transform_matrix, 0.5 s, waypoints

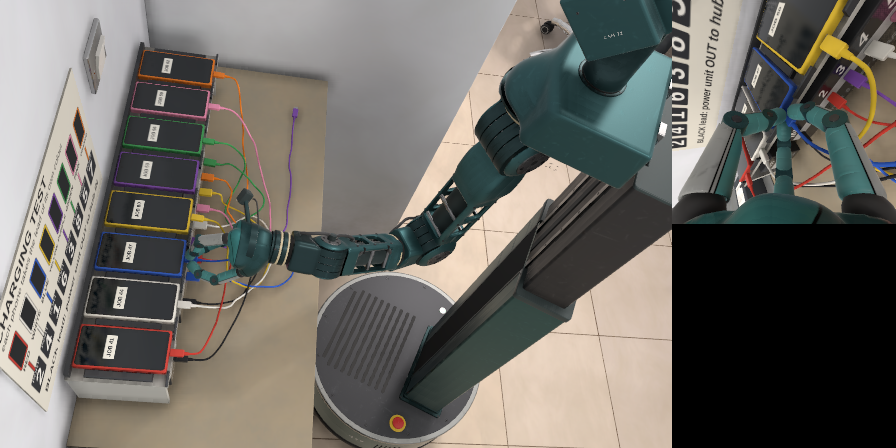R 488 312 142, 78 34 -52, -50 -14 -85, 6, tips 0 -6 149, 12 7 151, -12 7 151. Base. Camera 205 733 1228, 7 -49 -87, -89 -41 17
matrix: 0.364 -0.505 0.783 0.488 -0.930 -0.145 0.339 0.312 -0.058 -0.851 -0.522 0.142; gripper: 0.006; thumb: 0.000 -0.006 0.149; index: 0.012 0.007 0.151; middle: -0.012 0.007 0.151
base: 0.000 0.000 0.000

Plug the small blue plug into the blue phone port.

matrix: 0.362 -0.504 0.785 0.488 -0.931 -0.144 0.336 0.311 -0.056 -0.852 -0.521 0.144; gripper: 0.022; thumb: 0.000 -0.018 0.153; index: 0.016 0.009 0.152; middle: -0.017 0.009 0.152
